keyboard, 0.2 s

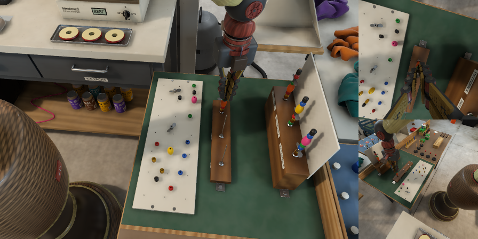R 130 555 483, 0 100 0, 98 0 19, 5. Camera 665, 0 82 57, 100 1 0

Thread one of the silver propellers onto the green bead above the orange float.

> z20
